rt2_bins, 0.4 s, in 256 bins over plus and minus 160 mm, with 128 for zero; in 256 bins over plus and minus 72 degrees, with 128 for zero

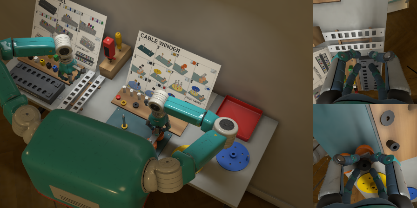R 368 -116 82, -1 -1 -100, 23 -97 0, 34, tips 0 -24 123, 24 0 123, 0 24 123, -24 0 123. L 409 326 185, -1 0 -100, -84 -54 1, 28, tips 0 21 123, 21 0 123, 0 -21 123, -21 0 123. Base. Camera -544 -460 1675, 53 21 -82, 37 -93 1

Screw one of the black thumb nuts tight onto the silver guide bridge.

0 128 128 127 129 128 206 179 128 127 128 130 128 128 128 128 128 126 128 128 128 128 128 128 128 128 198 128 128 128 128 128 128 128 128 128 128 128 128 128 128 128
